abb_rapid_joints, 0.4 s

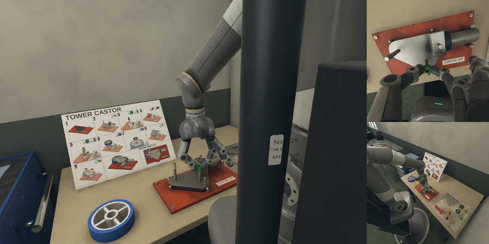R joints -18 -7 15 136 -16 60 99, 329 169 93, 1 -4 -100, 15 -99 4, 11, tips 0 -20 175, 30 100 175, 0 15 177, -30 100 175. Torso joints 679. Base. Camera -244 256 435, 95 -7 -31, -9 -99 -6
MoveAbsJ [-18.3,-7.4,14.8,136.4,-16.5,60.2,98.7], vmax, fine, tool0;
g_MoveTo 11.3;
Set_thumb [0.0,-19.8,175.2];
Set_index [30.3,99.8,174.6];
Set_middle [0.0,14.8,177.2];
Set_ring [-30.3,99.8,174.6];
Set_torso [678.7];
Set_base [0.0,0.0,0.0];

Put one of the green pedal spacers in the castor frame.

MoveAbsJ [-18.3,-5.4,15.1,137.8,-15.9,56.2,100.7], vmax, fine, tool0;
g_MoveTo 0.1;
Set_thumb [0.0,-9.6,171.5];
Set_index [30.3,99.5,174.8];
Set_middle [0.0,-0.8,170.9];
Set_ring [-30.3,99.5,174.8];
Set_base [0.1,0.0,0.0];
